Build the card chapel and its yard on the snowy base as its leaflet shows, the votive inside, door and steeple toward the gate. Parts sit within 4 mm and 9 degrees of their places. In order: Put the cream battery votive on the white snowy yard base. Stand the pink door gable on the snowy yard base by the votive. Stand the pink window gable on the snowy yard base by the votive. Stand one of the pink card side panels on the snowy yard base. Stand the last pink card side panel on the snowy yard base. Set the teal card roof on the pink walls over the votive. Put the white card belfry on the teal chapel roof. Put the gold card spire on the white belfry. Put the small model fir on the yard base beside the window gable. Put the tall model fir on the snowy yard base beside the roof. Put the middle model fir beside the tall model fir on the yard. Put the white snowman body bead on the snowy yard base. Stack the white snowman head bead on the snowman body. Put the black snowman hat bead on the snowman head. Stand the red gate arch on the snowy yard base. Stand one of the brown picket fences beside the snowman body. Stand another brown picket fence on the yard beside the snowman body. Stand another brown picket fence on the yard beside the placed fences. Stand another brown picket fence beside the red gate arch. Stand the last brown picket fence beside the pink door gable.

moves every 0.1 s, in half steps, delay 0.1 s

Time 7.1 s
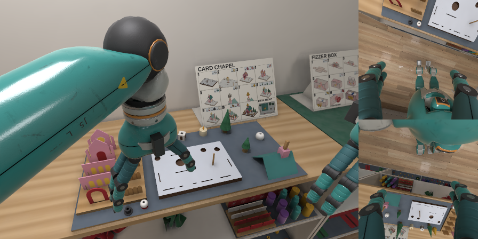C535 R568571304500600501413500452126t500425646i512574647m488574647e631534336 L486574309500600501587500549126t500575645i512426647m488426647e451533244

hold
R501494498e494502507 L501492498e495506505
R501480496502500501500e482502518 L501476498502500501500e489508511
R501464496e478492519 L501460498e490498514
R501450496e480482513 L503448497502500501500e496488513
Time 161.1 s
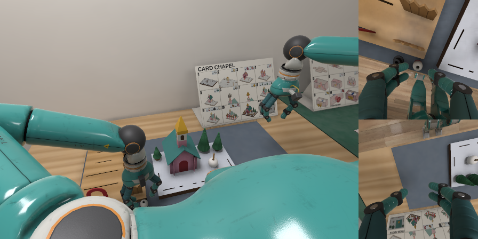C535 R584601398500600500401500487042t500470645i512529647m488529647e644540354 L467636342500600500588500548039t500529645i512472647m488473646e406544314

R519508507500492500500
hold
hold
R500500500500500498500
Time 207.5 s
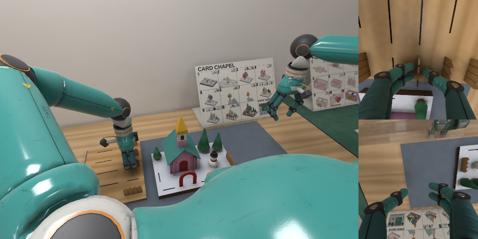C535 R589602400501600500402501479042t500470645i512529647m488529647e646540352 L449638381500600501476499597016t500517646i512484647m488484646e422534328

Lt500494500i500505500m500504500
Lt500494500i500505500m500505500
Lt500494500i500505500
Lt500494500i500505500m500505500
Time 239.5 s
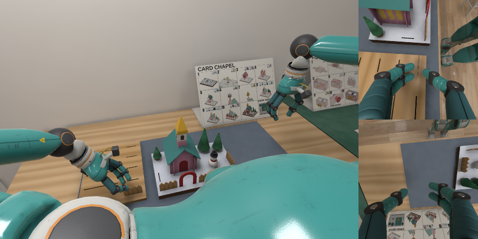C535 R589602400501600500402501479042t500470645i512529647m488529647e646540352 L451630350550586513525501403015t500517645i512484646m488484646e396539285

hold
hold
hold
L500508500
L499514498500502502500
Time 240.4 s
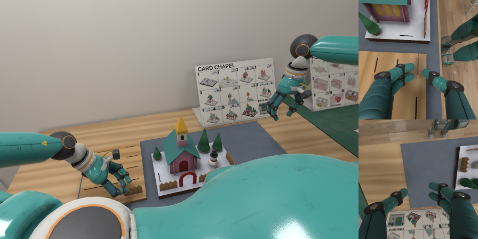C535 R589601400501600500402501479042t500470645i512529647m488529647e646540352 L451633350549586513523501403015t500517645i512484646m488484646e396541286

L500526500
L500520500
L500512500
L500508500
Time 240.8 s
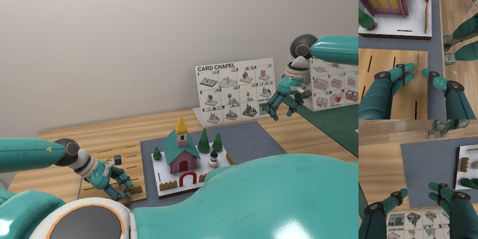C535 R589602400501600500402501479042t500470645i512529647m488529647e646540352 L451638350549586513523501403015t500517645i512484646m488484646e396543289

L500506500
hold
hold
hold
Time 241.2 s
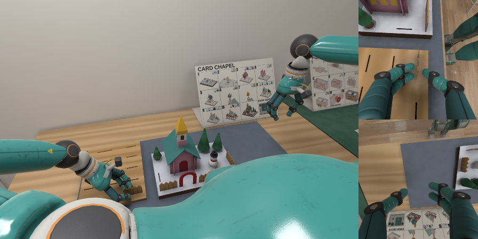C535 R589601400501600500402501479042t500470645i512529647m488529647e646540352 L451640350549586513523501403015t500517645i512484646m488484646e396544289

hold
L500498502500498500500t500495500i500505500m500504500
hold
Lt500495500m500504500
L500500500500500498500t500495500i500505500m500505500
Lt500495500i500505500
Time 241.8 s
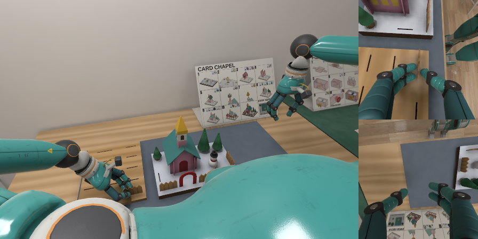C535 R589602400501600500402501479042t500470645i512529647m488529647e646540352 L451639350549586513524501403007t500513645i512488647m488488646e396544289

Lt500495500i500505500m500505500
Lt500495500i500505500m500505500
L500498500t500500499i500500499m500505500
L500490500t500494497i500505498m500504498
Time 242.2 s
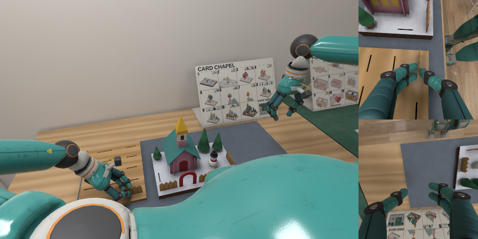C535 R589601400501600500402501479042t500470645i512529647m488529647e646540352 L451639350550586514524501403000t500509646i512492647m488492647e396544289

L500480500500498500500t500488494i500509496m500507496
L501472504500492500500t500484492i500512495m500510495
L506470510500484500500m500510495
L511474523500470500500i500512495m500511495
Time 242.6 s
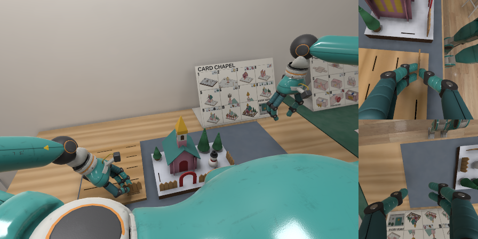C535 R589601400501600500402501479042t500470645i512529647m488529647e646540352 L451635351549586516528502404000t500508645i512493647m488493646e396542287

L516482535498456500500e509474515
L518490537498454500500e514470528
L516494535500456500500e517470533
L515494530500458500500e519472533
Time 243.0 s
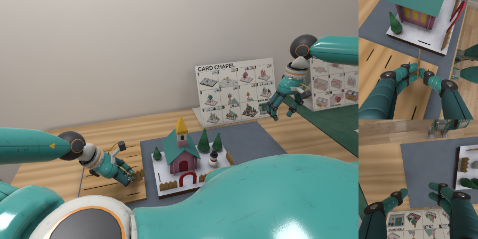C535 R589602400501600500402501479042t500470645i512529647m488529647e646540352 L454631358542586530556501417000t500508645i512493647m488493646e397537289

L515496524498460500500e514486528
L515496522499462498500e502508515
L517500523499462498500e493530511
L521496522500456500500e493542513
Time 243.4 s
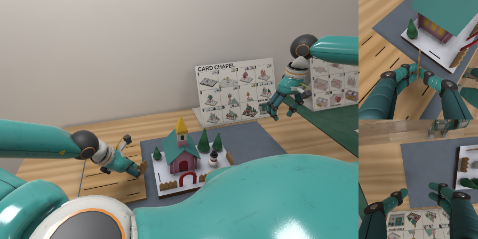C535 R589602400501600500402501479042t500470645i512529647m488529647e646540352 L458630364533585540578499437000t500508645i512493647m488493646e400535295

L528496521500450500500e495548521
L535496515500446500500
L543498502500442498500
L546496491502440499500
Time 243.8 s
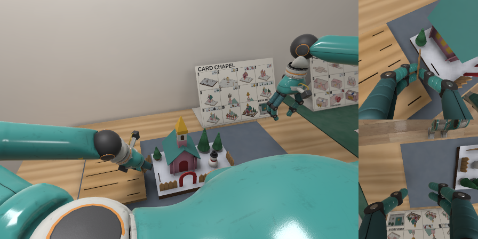C535 R589601400501600500402501479042t500470645i512529647m488529647e646540352 L465630368516586549595499470000t500508645i512493647m488493646e400544301

L546498478500440498500
L545504474500444498500e548534582
L543508476500452500500
L531514483500466500500
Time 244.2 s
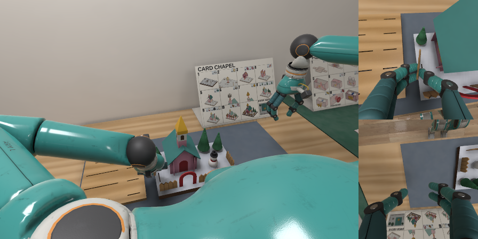C535 R589601400501600501402501479042t500470645i512529647m488529647e646540352 L474630364496585553599497512000t500508645i512493647m488493646e407552316

L515522491500478500500
L505516497
hold
hold
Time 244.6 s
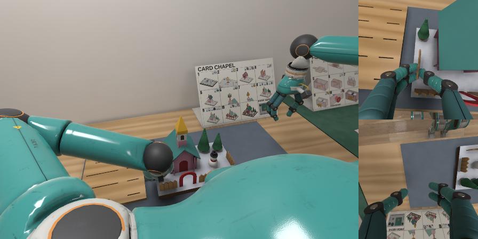C535 R589602400501600500402501479042t500470645i512529647m488529647e646540352 L478633362489585552597497526000t500508645i512493647m488493646e414558325

L500500500498500500500
hold
hold
hold
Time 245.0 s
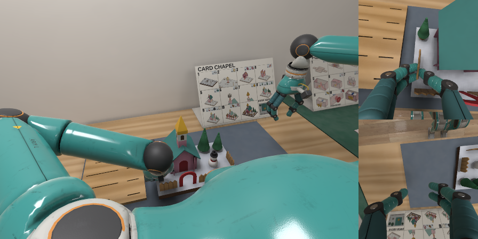C535 R589602400501600500402501479042t500470645i512529647m488529647e646540352 L478633362489585551597497526000t500508645i512493647m488493646e414558325

L498502500501494504500
L500504500501492506500
L502506500499494504500
L500508500
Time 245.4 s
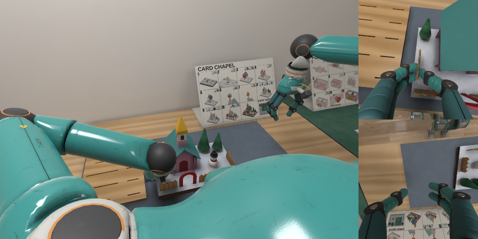C535 R589602400501600500402501479042t500470645i512529647m488529647e646540352 L478633362485585551596499529000t500508645i512493647m488493646e415559327

L498508500
L500506500
L500506500
L500506498
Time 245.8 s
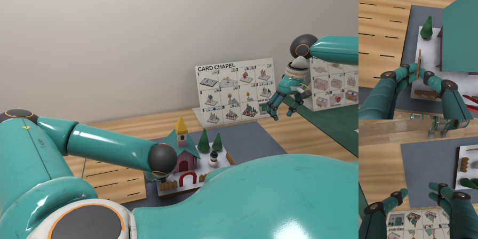C535 R589601400501600500402501479042t500470645i512529647m488529647e646540352 L477635362484585550595500530000t500507645i512493647m488493646e416560328

L500506498
hold
L500506500
hold
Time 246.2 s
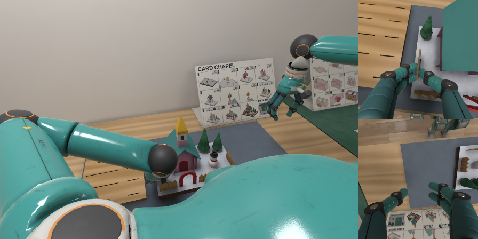C535 R589602400501600500402501479042t500470645i512529647m488529647e646540352 L477635362484585551595500530000t500507645i512493647m488493646e416561328

hold
L500502500
L500498500
L500494500
L500492500
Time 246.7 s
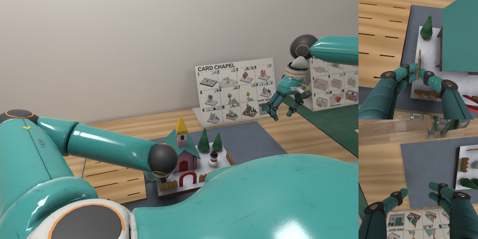C535 R589602400501600500402501479042t500470645i512529647m488529647e646540352 L477635362484585550595500530000t500507645i512493647m488493646e416561328

Lt500487494i500512494m500512494
hold
hold
hold
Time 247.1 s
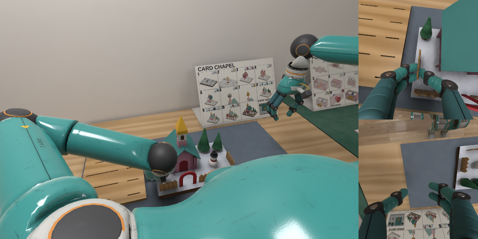C535 R589601400501600500402501479042t500470645i512529647m488529647e646540352 L477634362484585550595500530000t500508645i512493647m488493646e416560328

hold
L502502499
L502504499500502500500
L500506498
L500508500
L500508500
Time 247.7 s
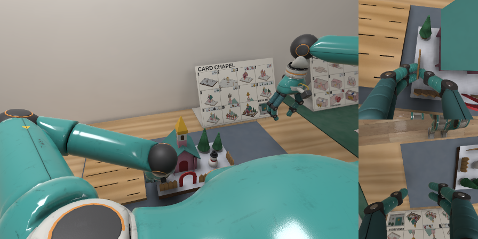C535 R589601400501600500402501479042t500470645i512529647m488529647e646540352 L478634362485585550596500529000t500508645i512493646m488493646e416560328

L500506500
L500506500
L500506500
L500504500
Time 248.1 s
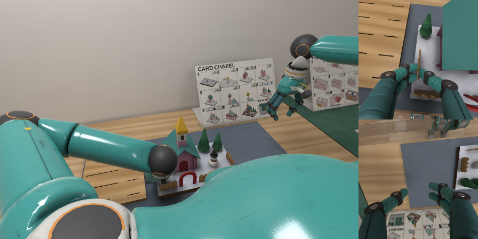C535 R589601400501600500402501479042t500470645i512529647m488529647e646540352 L478636362485585550596500529000t500508645i512493646m488493646e416562328

hold
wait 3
L500502500
L502504500500502502500
L502506500
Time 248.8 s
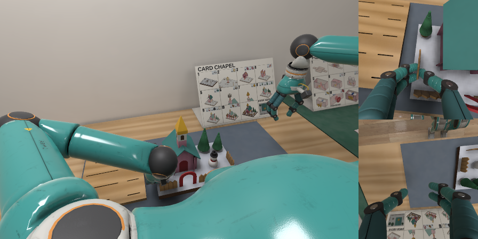C535 R589601400501600500402501479042t500470645i512529647m488529647e646540352 L478636362485585550596500529000t500508645i512493646m488493646e416562328

L502506500500502500500
L500508500500502500500
L500508500500502500500
L500506500500502500500
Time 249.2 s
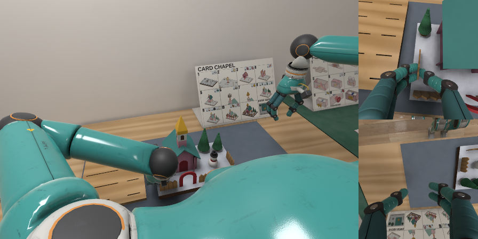C535 R589601400501600500402501479042t500470645i512529647m488529647e646540352 L478638362485585551596501528000t500508645i512493646m488493646e417563328

L500506500
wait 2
Lt500493497i500506498m500506498
Lt500501500i500501500m500501500
Lt500502500i500499500m500499500
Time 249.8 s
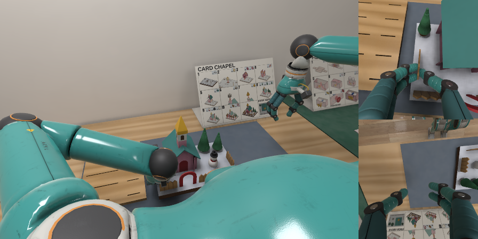C535 R589602400501600500402501479042t500470645i512529647m488529647e646540352 L478638362485585551596501527000t500508645i512493646m488493646e416563328

Lt500503500i500497500m500497500
Lt500503500i500496500m500496500
Lt500505500i500494500m500493500
Lm500492501
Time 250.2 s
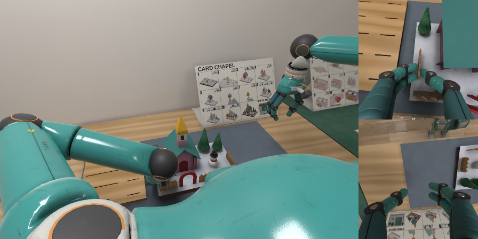C535 R589602400501600500402501479042t500470645i512529647m488529647e646540352 L478638362485585551596501527004t500512645i512490647m488491645e416563328

Lm500492501
Li500498500m500493502
Lm500494502
L500498498
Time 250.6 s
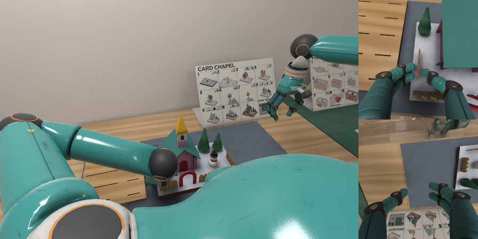C535 R589601400501600500402501479042t500470645i512529647m488529647e646540352 L478638362485585551596501527012t500515646i512486647m488485646e416563328

L501494496m500495502
L502486492m500499501
L503478488m500503500e501482504
L503472488m500504499
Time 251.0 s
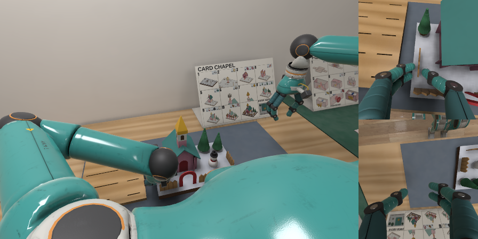C535 R589601400501600500402501479042t500470645i512529647m488529647e646540352 L478636360485585551596501527015t500515646i512486647m488481648e416562328

L501470494
L497458503496500499500
L489446512490500498500
L476434521483500496500m500501500
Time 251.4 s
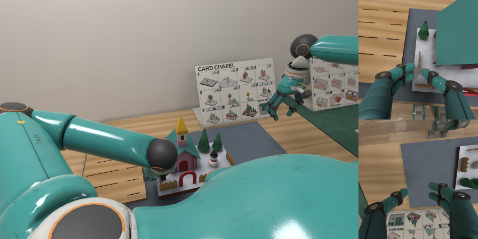C535 R589601400501600500402501479042t500470645i512529647m488529647e646540352 L478628360486586549596501527013t500515646i512486647m488485647e416556328

L464424530473500493500
L459422533469500492500
L460428527469500490500
L464440512471500491500e488460466
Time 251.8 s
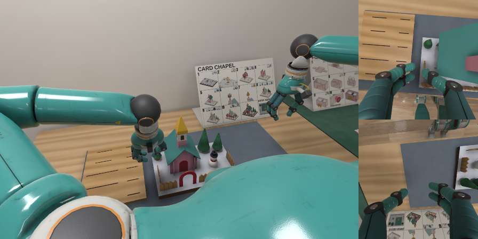C535 R589601400501600500402501479042t500470645i512529647m488529647e646540352 L470612366490594532596501527013t500515646i512486647m488486647e410542318

L469454492477500492500
L474468471479500495500
L477484451477500494500
L478494445479500495500
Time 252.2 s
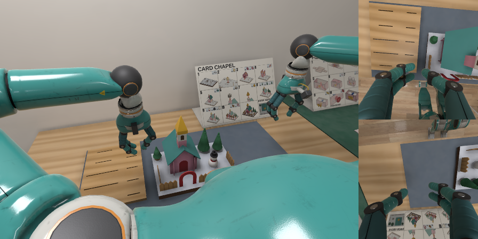C535 R589602400501600500402501479042t500470645i512529647m488529647e646540352 L464602362496599514596500526013t500515646i512486647m488486647e407536311

L482502446483500496500
L488508456486500497500
L493516471490500498500
L497516487
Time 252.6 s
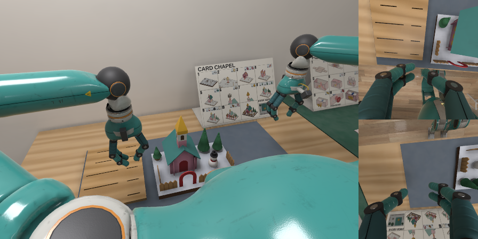C535 R589601400501600500402501479042t500470645i512529647m488529647e646540352 L461603351499600502596500526013t500515646i512486647m488486647e403536304

hold
hold
hold
hold
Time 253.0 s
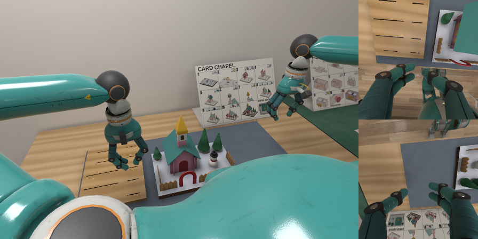C535 R589601400501600500402501479042t500470645i512529647m488529647e646540352 L461605350500600501596500526013t500515646i512486647m488486647e403536303

hold
hold
hold
hold
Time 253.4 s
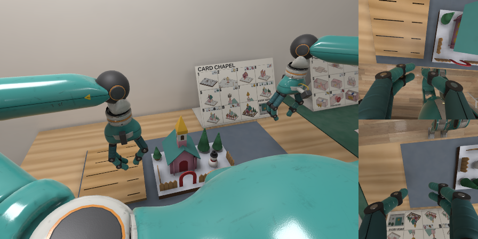C535 R589601400501600500402501479042t500470645i512529647m488529647e646540352 L460605350500600501596500526013t500515646i512486647m488486647e403536303

hold
hold
hold
hold
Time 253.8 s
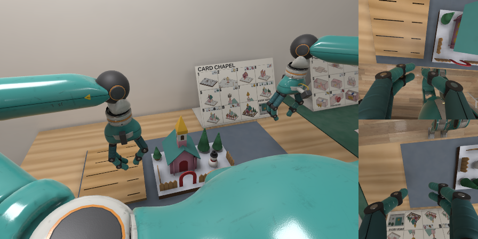C535 R589601400501600500402501479042t500470645i512529647m488529647e646540352 L460605350500600501596500526013t500515646i512486647m488486647e403536303

done
